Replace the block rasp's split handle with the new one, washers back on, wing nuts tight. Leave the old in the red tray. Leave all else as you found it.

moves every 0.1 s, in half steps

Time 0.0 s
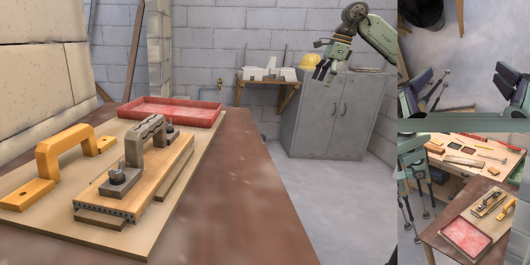C522 R620539479478597506520498598120e698534444

R500500500500500500460
R496498492500498500460e505492496
R489498481502494501460e515478487
R478494460503488502460e519466482
R465490438504482505460e515466484
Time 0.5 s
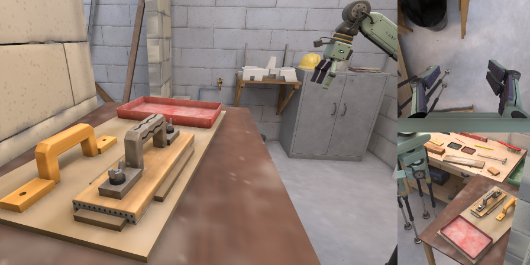C522 R617538473477597506514497599093e700530442

R452486418505474506460e507470490
R446484406507470508460e502478497
R444484402505470509460e500472497
R443484401504470508462e494464501
R443484401504470508500e483472512
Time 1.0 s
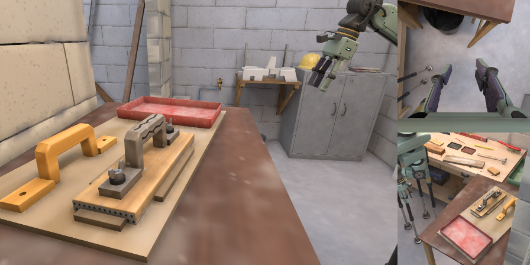C522 R603534448470595505488491599047e700522441

R441484399505468509500e472480524
R443484401505468509500
R444484402505470509500
R443486401505470509500
R442484398504470511500
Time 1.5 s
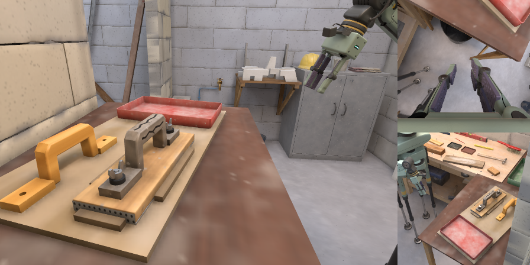C522 R589531425462593502465484592032e690514448

R442484398504470511500
R443484401505470509500e416458534
R441484399505470509500e406456534
R440482398504468511500e405450522
R441482399504470511500
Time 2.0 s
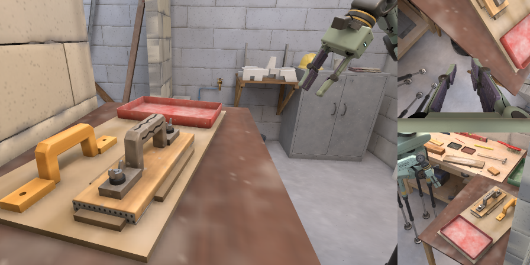C522 R573526396455589495441474577032e668501455

R443482401506470512500e401444504
R443482401506470512500e370466511
R444482399504470511500e341488514
R443484401504472511500e326502503
R442484398506472512500e321508486
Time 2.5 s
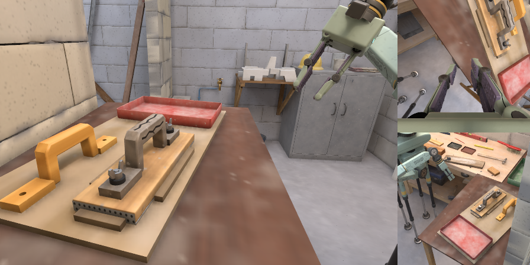C522 R558522370449585488427465558032e632492457

R442482398506470512500e325514469
R441482396505470514500e329524454
R443484401505472514500e355518442
R444484402507472513500e373516432
R448484407506474512500e397510431
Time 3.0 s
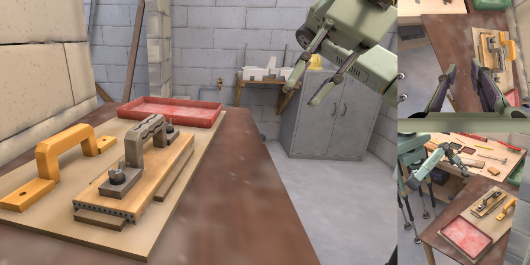C522 R543518343445581479418454534032e591496443

R450486411505476514500e405518430
R461490432504482511500e435514447
R473492454502488507500
R484494478499494504500
hold
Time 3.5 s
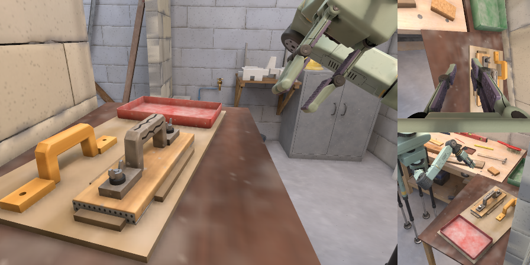C522 R536516329443578474418448524032e576497431

hold
hold
hold
B501499500
B507496497
B518491493
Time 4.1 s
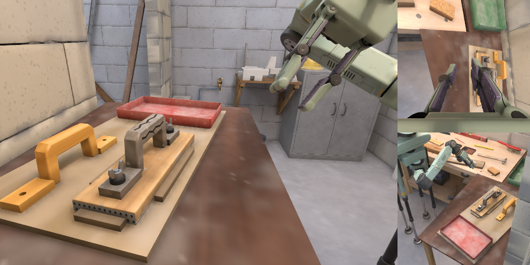C522 R535515330443578474418448524032e575497432

B530484488
B542477484
B550473481
B555470479
B555469478
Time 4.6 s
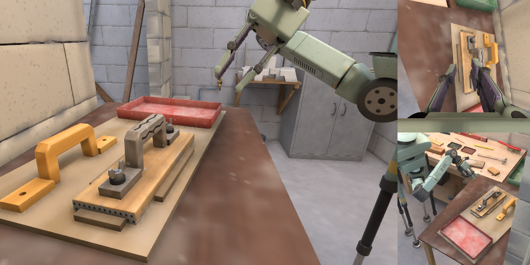C522 R515516362441578478420448529032e564497457

B555469479
B550473481
B543477483
B533482486
B523487491
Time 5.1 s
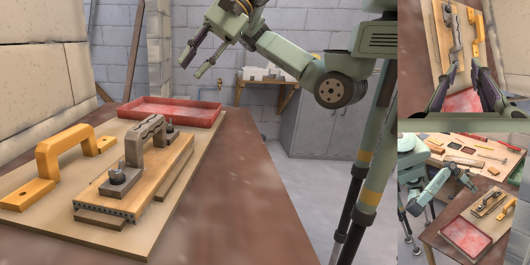C522 R499516394440578481422448534032e552498488

B511494496
hold
hold
hold
hold
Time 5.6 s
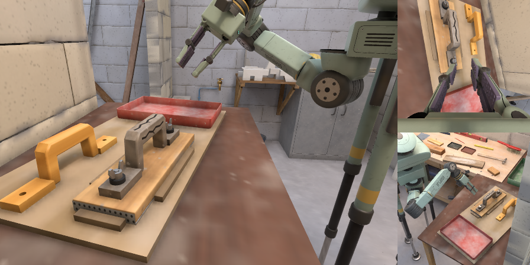C522 R498516396440578481422448535032e551498491

hold
hold
R500496500501500498500
R496496499502500494500
R488504496505498484500
R480520493510498470500
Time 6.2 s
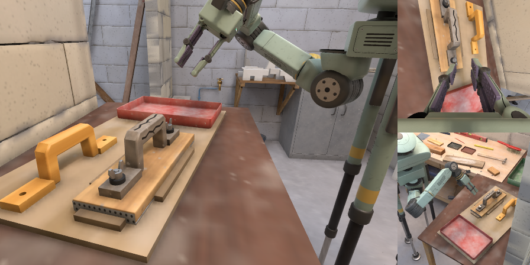C522 R497515396442580482420450534032e550496489

R470542490515498454500
R460562487519498442500
R460572487521496440500
R466574489517496448500
R475562493512498461500
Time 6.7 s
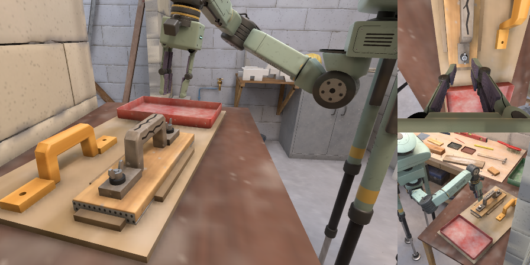C522 R488531392489599497404490526032e535497471

R485546496508500476500
R494526498503500490500
R498512499
hold
hold
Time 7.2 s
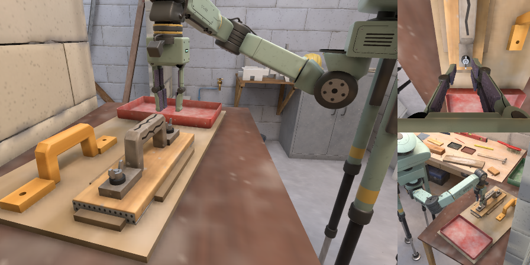C522 R486538392500600500403500525032e531501466

R500500500
hold
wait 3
R497510500
R493520502
R493530502
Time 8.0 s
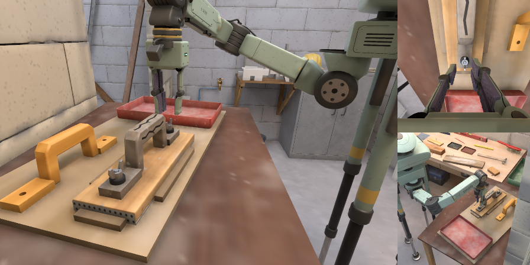C522 R485541392500600500403500525032e530502467

R496534502
R500536500
R500534500
R500526500
R500514500
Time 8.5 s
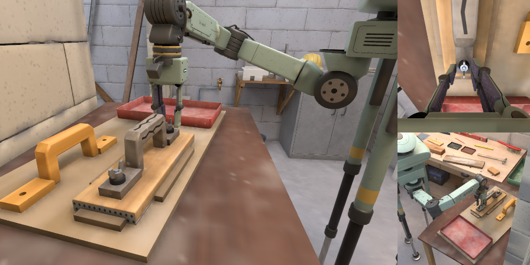C522 R485549392500600500403500525032e530505469

R500506500
hold
hold
R500500500500500500468
hold
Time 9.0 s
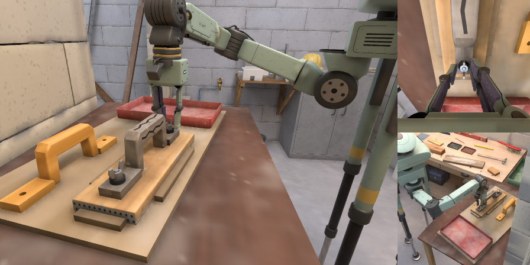C522 R485549392500600500403500526027e530506469

hold
hold
hold
hold
hold
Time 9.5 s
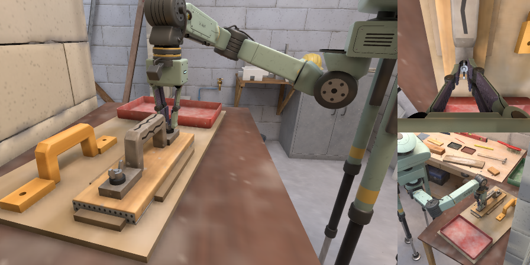C522 R485549392500600500403500526014e530506469

hold
hold
hold
R500498500500456500500
R500498500500412500500
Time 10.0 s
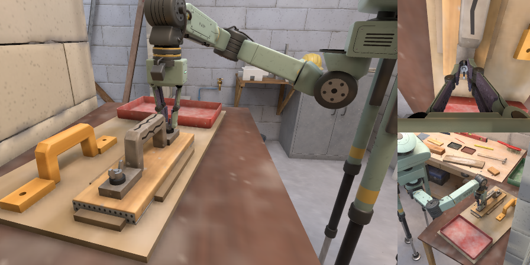C522 R485549392500600500400500505014e529507469

R500498500500394500500e497506498
R500498500500392500500
R500498500500394500500e495508496
R498498499500392500500e502496501
R498498499500392500500e503490500
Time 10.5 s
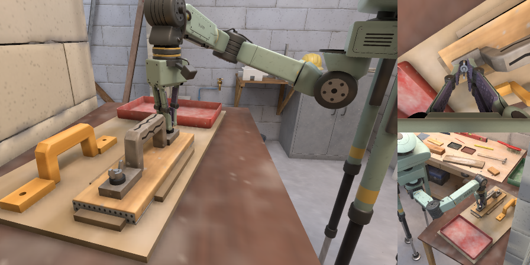C522 R485549392500600500439500421014e529508469

R500498500500392500500
R500498500500392500500e497508498
R500498500500392500500e503492500
R500498497500394500500
R500498497500392500500
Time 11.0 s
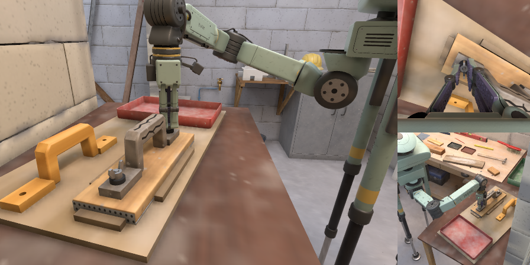C522 R484549392500600500532500405014e529508468

R501498498500392500500
R500498500500398500510
R500498500500430500506
R500498500500468500500
R500502500500490500500
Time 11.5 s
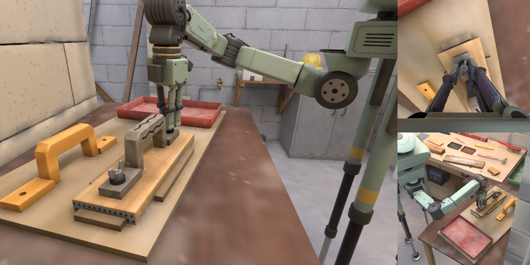C522 R484549392500600500581500441020e527512468

hold
R500500500
hold
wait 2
R500480500500516500518
R500462500500538500500
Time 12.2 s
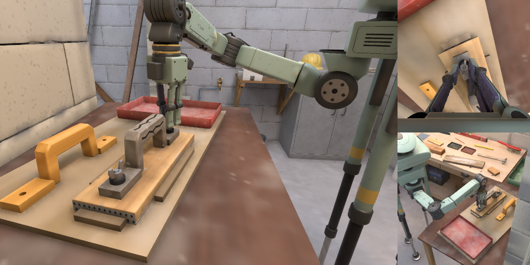C522 R484546392500600500576500435024e527512468

R500470500500570500500
R502488501500596500500
R500500500500610500500
R500500500500612500500
R500500500500614500500e514466501
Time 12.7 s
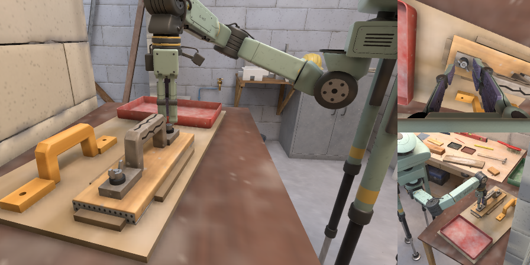C522 R485544392500600500496500400038e530504467

R502500501500614500500
R502500501500612500500
R500500500499612502500
R500500500499612502500e507484500
R501500498500616500500e503496502
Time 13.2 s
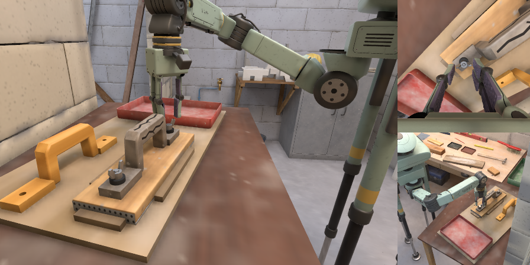C522 R485544392500600500413500452038e533497467

R500500500498612499500e500496497
R500500500500612500500e500500500
R500500500500614500500
R501500498500614500500e497506500
R500500500500614500500
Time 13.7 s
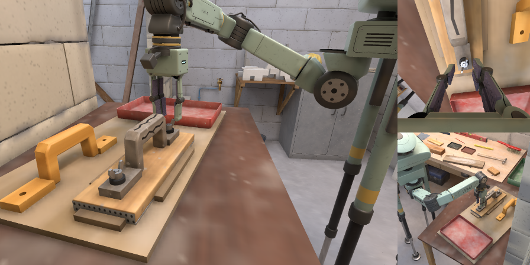C522 R485544392500600500413500549038e533496467

R498500499499612502500e496512502
R499500502502614501500
R500500500500614500500e497506500
R500498500500614500500e497504500
R500500500500612500500e500500500
